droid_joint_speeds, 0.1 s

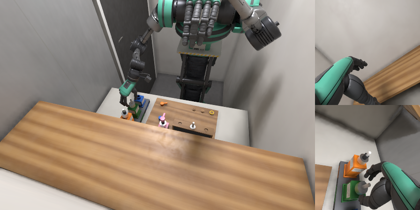R joints 13 40 -14 114 14 -88 52, 481 -319 159, 0 0 -100, 87 -50 0, 46, tips 15 16 124, 24 77 126, 6 77 125, -10 41 64, -21 39 59. L joints 96 8 -48 83 25 -96 46, 582 2 624, 50 0 -87, -87 0 -50, 96, tips 15 12 123, 21 -106 124, 4 -106 125, -13 -107 122, -28 -104 102. Torso joints 354. Base. Camera 980 46 855, -57 -23 -78, -28 96 -8

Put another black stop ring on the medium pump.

[0.32, -0.10, -0.12, 0.18, 0.02, -0.41, -0.03, 0.62, 0.001, -0.064, -0.008, 0.000, 0.073, 0.000, 0.000, 0.076, -0.008, 0.000, 0.000, 0.000, 0.000, 0.000, 0.000, 0.00, 0.00, 0.00, 0.00, 0.00, 0.00, 0.00, 0.00, 0.000, 0.000, 0.000, 0.000, 0.000, 0.000, 0.000, 0.000, 0.000, 0.000, 0.000, 0.000, 0.000, 0.000, 0.000, 0.000, 0.000, 0.000, 0.00]
